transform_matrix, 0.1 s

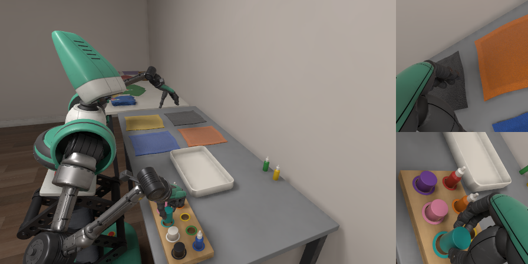R 314 -398 894, -1 0 -100, 71 70 -1, 25, tips 15 26 124, 24 67 125, 6 66 125, -10 43 56, -22 42 51. L 498 325 1014, 1 -1 -100, -97 -26 0, 96, tips 15 12 123, 21 -106 124, 4 -106 125, -13 -107 122, -28 -104 102. Base. Camera 188 -934 1446, 34 84 -43, 93 -35 5
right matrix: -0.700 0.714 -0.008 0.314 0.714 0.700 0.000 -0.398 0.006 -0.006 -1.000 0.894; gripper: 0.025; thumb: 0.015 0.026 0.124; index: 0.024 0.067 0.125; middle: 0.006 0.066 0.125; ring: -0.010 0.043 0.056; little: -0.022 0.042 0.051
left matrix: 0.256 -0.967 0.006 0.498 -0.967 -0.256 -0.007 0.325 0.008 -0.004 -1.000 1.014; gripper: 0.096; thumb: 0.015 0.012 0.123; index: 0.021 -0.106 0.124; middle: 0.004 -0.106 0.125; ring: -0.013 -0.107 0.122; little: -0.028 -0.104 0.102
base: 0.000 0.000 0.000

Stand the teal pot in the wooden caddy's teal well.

right matrix: -0.700 0.715 -0.010 0.314 0.715 0.700 -0.001 -0.398 0.006 -0.007 -1.000 0.892; gripper: 0.010; thumb: 0.016 0.040 0.121; index: 0.023 0.059 0.123; middle: 0.006 0.059 0.122; ring: -0.010 0.043 0.055; little: -0.021 0.041 0.051
left matrix: 0.256 -0.967 0.006 0.498 -0.967 -0.256 -0.007 0.325 0.008 -0.004 -1.000 1.013
